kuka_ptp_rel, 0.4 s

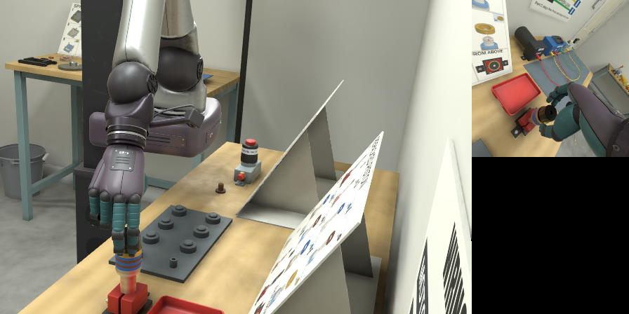R joints 92 29 7 112 17 3 -26, 119 -499 135, -1 1 -100, 19 -98 -1, 47, tips 15 16 124, 24 78 126, 7 77 125, -10 41 66, -21 39 59. Torso joints 752. Base. Camera 354 -1195 536, -11 93 -34, 99 15 8

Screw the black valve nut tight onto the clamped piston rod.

PTP_REL {A1 0.02, A2 -0.18, A3 -0.12, A4 0.07, A5 6.11, A6 0.06, A7 -6.34}
GRIP(46.5)
SET_torso({t1 -1.0})
